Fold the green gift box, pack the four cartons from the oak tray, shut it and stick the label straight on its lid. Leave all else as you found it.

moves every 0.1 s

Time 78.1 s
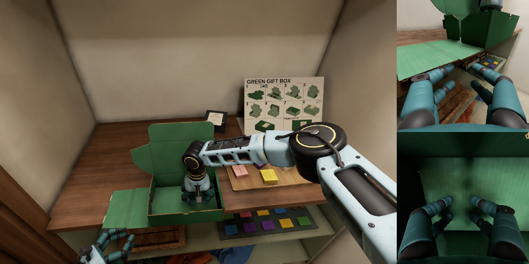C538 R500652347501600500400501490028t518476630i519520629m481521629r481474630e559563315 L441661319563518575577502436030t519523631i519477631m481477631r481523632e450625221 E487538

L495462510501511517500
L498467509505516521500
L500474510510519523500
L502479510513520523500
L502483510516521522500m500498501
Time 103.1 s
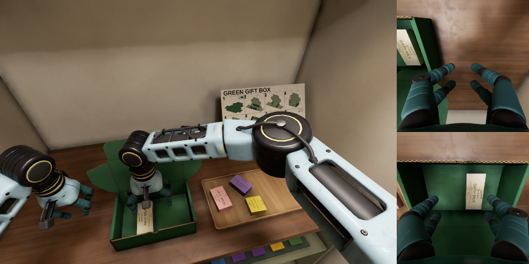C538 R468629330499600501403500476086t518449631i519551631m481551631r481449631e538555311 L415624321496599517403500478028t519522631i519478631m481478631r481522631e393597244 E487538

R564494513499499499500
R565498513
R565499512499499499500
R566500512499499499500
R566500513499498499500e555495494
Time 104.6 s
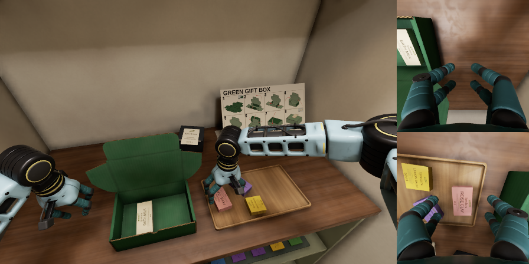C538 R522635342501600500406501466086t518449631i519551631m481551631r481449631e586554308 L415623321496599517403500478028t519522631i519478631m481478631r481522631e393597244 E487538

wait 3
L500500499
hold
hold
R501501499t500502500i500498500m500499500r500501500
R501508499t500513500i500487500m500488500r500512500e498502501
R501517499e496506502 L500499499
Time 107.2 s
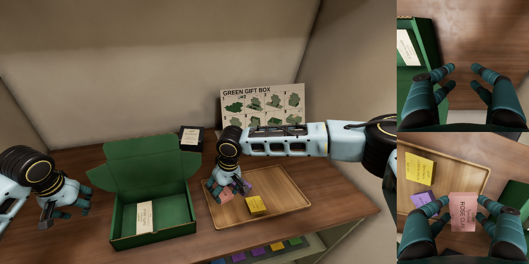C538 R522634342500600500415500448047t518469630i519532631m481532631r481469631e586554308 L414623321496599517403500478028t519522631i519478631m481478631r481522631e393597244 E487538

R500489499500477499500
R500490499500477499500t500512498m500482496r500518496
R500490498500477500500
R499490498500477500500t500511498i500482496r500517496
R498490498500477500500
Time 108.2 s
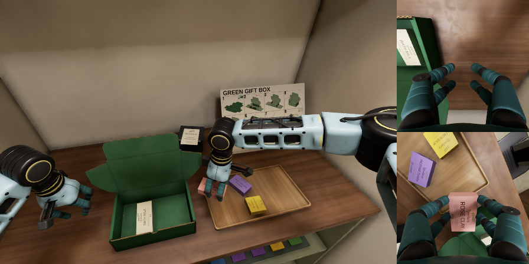C538 R515627340500600500466500406047t518469631i519532631m481532631r481469631e583551309 L414623321496599517403500478028t519522631i519478631m481478631r481522631e393597244 E487538

R457498491500478500500e463499512
R452499489500477500500e460502511
R450499489500477501500e459503509
R450499489501477501500
R450501489501478501500
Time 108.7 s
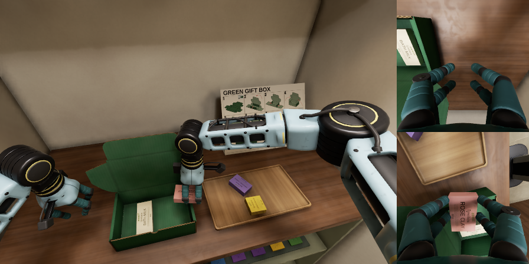C538 R495627336501600500500500400047t518469631i519532631m481532631r481469631e567551313 L415623321496598517403500478028t519522631i519478631m481478631r481522631e393597244 E487538

R452509490501478501500
R456520491500480500500
R469537493500486500500
R483549496500492501500e474528498
R495547498e485523498
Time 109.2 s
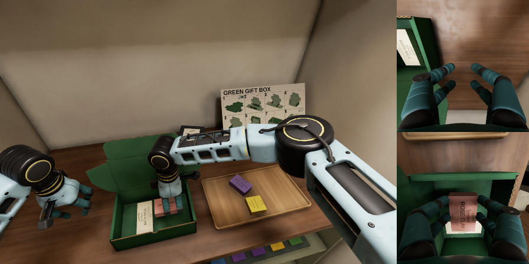C538 R480637333501600499522499402047t518469631i519532631m481532631r481469631e550559314 L415623321496599517403500478028t519522631i519478631m481478631r481522631e393597244 E487538

R501535499e493517498
R502521500
R502513499
R501509499
R502508499
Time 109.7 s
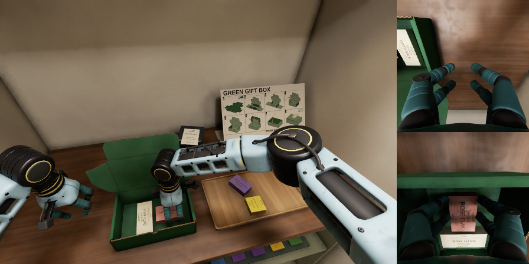C538 R480649333500600500523499403047t518469631i519532631m481532631r481469631e548564313 L415623321496599517403500478028t519522631i519478631m481478631r481522631e393597244 E487538

R502505500501500500500
hold
hold
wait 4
L502499500
hold
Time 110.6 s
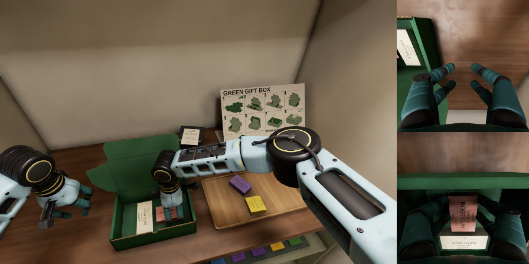C538 R480649333500600500523500403047t518469631i519532631m481532631r481469631e548565313 L415623321496598517403500478028t519522631i519478631m481478631r481522631e393597244 E487538

hold
hold
R501499499
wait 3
R501500500t500510498i500485497m500484497r500514497
Rt500504499i500494499m500493499r500506499
Rt500499500i500501500m500501500r500499500
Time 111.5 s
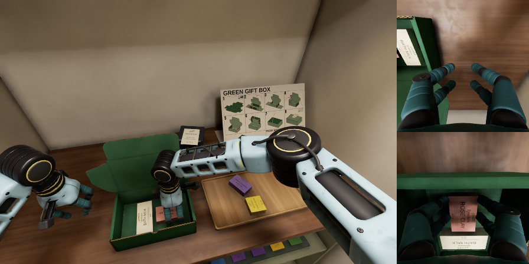C538 R480649333500600500523500403047t518469631i519532631m481532631r481469631e548565313 L415623321496598517403500478028t519522631i519478631m481478631r481522631e393597244 E487538

Rt500497500i500503500m500503500r500497500
Rt500495500i500504500m500504500r500495500
Rt500485500i500514500m500514500r500485500
Rt500480500i500520500m500520500r500480500
Rt500484500i500516500m500516500
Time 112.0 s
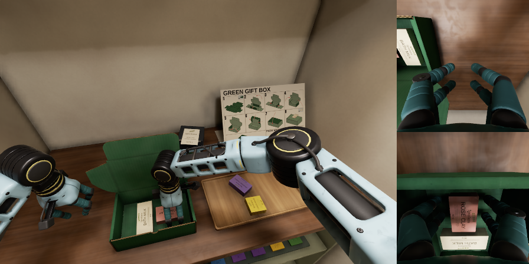C538 R480649333500600500523500403073t518455631i519544631m481544631r481457631e548565313 L415623321496599517403500478028t519522631i519478631m481478631r481522631e393597244 E487538

Ri500509500
Rr500496500
R501498499
R502481499
R502459499
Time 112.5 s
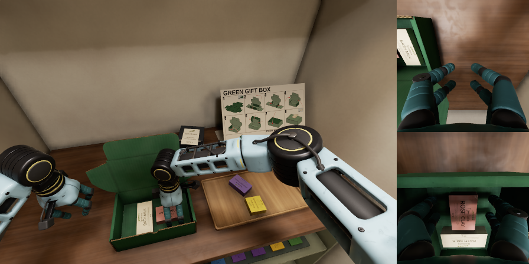C538 R480646333500600500523500403090t518447631i519553631m481553631r481447631e548564313 L415623321496599517403500478028t519522631i519478631m481478631r481522631e393597244 E487538

R511444501500505500500
R522444502500510500500e527469503 Le501500502
R535459505499517500500e536475501
R544476507499521500500e540483499
R549490508499524500500e542492497
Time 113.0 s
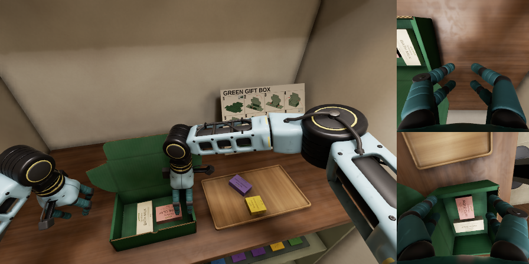C538 R491629335499600501503501400090t518447631i519553631m481553631r481447631e560553314 L415623321496599517403500478028t519522631i519478631m481478631r481522631e393597244 E487538

R551497509499525499500e541496495
R551500508499525499500e540497493
R551500508499525499500e539497491
R549500507500525500500
R547501507500525500500
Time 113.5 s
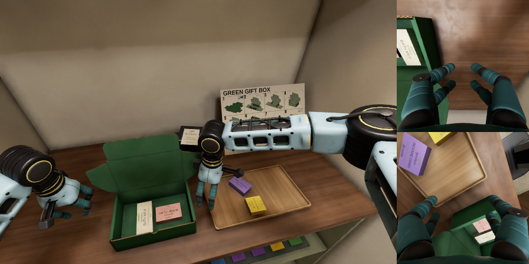C538 R512629339500600500467500406090t518447631i519553631m481553631r481447631e578551311 L415624321496599517403500478028t519522631i519478631m481478631r481522631e393597244 E487538

R544502505500525500500
R540503503500524499500
R537504501500524499500
R533505500499524499500
R531506498499525500500e519500489
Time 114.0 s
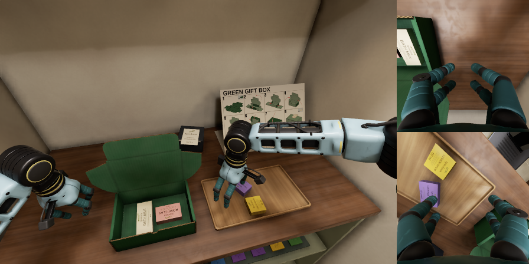C538 R528630341500600500436500423090t518447631i519553631m481553631r481447631e591552305 L415623321496599517403500478028t519522631i519478631m481478631r481522631e393597244 E487538

R530507498500525500500
R529507497500525500500
R529507497500524500500
R529507497500524500500
R529507496500524499500
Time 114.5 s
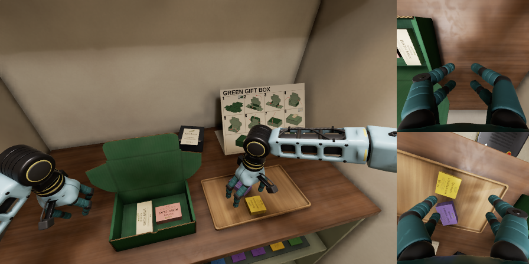C538 R540633340500600500413500451090t518447631i519553631m481553631r481447631e600553300 L415623321496599517403500478028t519522631i519478631m481478631r481522631e393597244 E487538

R529507496500525499500
R528507497500524500500
R523506497500520500500
R517504498500514500500
R509501498500508500500
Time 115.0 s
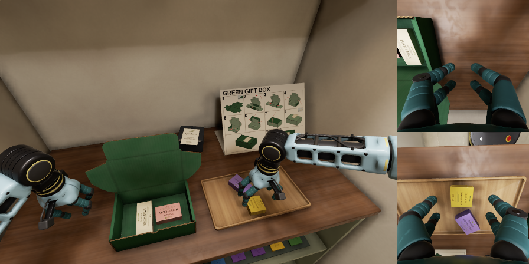C538 R550636339500600500402500479090t518447631i519553631m481553631r481447631e606555294 L415623321496598517403500478028t519522631i519478631m481478631r481522631e393597244 E487538

R504500499
hold
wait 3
L499500498
hold
hold
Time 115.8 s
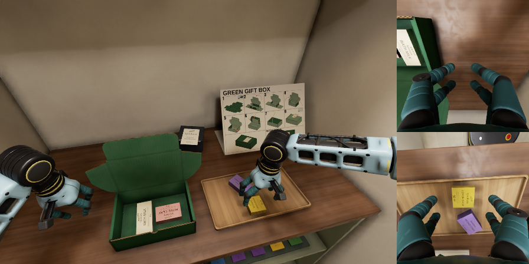C538 R551636339500600500402500481090t518447631i519553631m481553631r481447631e607555293 L414623321496599517403500478028t519522631i519478631m481478631r481522631e393597244 E487538

hold
R500508499t500505501i500497500m500497500r500503500
R500517499t500513501i500488500m500489500r500512500
R500524499t500513500m500489500e493505508
R500526500t500511500i500489500m500489500r500511500e492505508
R500526499t500511500i500489500m500489500r500511500
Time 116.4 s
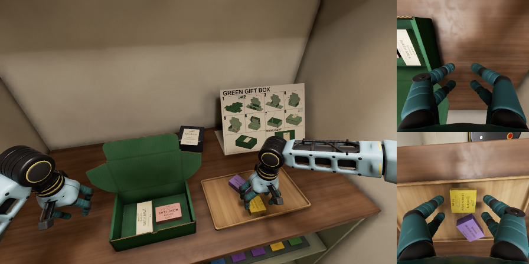C538 R551643339500600500402500481067t518460631i519543631m481543631r481457631e605557295 L414624321496599517403500478028t519522631i519478631m481478631r481522631e393597244 E487538

R500525499t500505500i500489500m500489500r500511500
R500517499t500505500i500495500m500495500r500505500
Ri500495500m500495500r500505500
R500502499t500506499i500494499m500494499r500506499
Rt500510498i500486498m500486498r500514498
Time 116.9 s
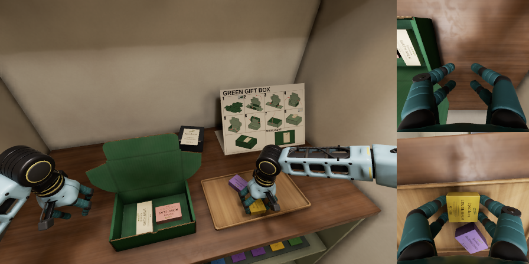C538 R551650339500600500402500481052t518467631i519535631m481534631r481466631e604559297 L414624321496598517403500478028t519522631i519478631m481478631r481522631e393597244 E487538

Rt500515497i500479496m500480496r500520496
R500498499
R500488499t500513497i500481496r500518496
R498476499t500511498i500483497m500483497r500516497
R486462500t500510498i500484497m500485497r500514497
R471456501t500509498i500485497m500486497r500513497
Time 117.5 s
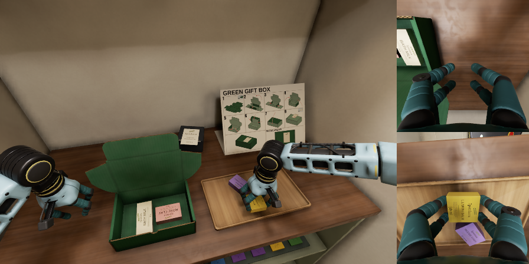C538 R550643339500600500402500481051t518468631i519534631m481534631r481467631e605557295 L414624321496599517403500478028t519522631i519478631m481478631r481522631e392597244 E487538

R454460503500499499500t500509499i500486498r500512498e476485520
R442469504m500487498e463485528
R435476504500498500500i500485497m500485497r500514497
R432481501
R431486496500498500500
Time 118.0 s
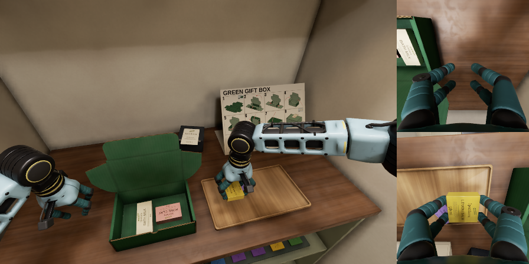C538 R530631341501600500402501480051t518467631i519534631m481534631r481467631e591551305 L414623321496599517403500478028t519522631i519478631m481478631r481522631e393597244 E487538

R431492490e447498522
R431496487e443499519
R431498485500499501500e442502515
R431499485e443504510
R431499484e441506506
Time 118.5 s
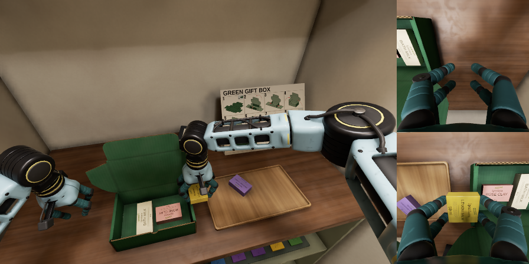C538 R500628337501600500402501478051t518467631i519534631m481534631r481467631e566551313 L415624321496599517403500478028t519522631i519478631m481478631r481522631e393597244 E487538

R431500484e440507501
R431499484501499501500e436508497
R432501484e437509491
R434503484e436511486
R445519487
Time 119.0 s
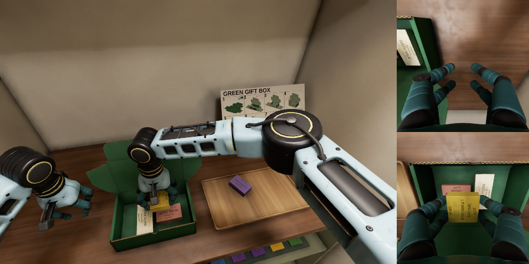C538 R471629331501600500403501477051t518467631i519534631m481534631r481467631e539555312 L415624320496599517403500478028t519522631i519478631m481478631r481522631e393597244 E487538

R459533491
R477538495
R491532498
R499521499
R502514500
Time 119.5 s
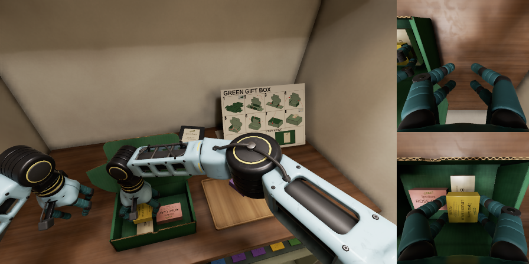C538 R457641327501600500403501477051t518467631i519534631m481534631r481467631e527564306 L415624321496599517403500478028t519522631i519478631m481478631r481522631e393597244 E487538

R502509500
R502508500
hold
hold
hold
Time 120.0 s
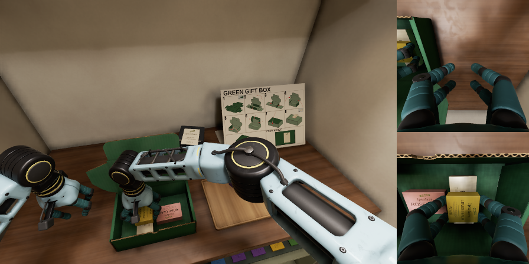C538 R457644328501600500403501477051t518467631i519534631m481534631r481467631e527566306 L415624321496599517403500478028t519522631i519478631m481478631r481522631e393597244 E487538

hold
hold
hold
R503499499 L502499499
hold
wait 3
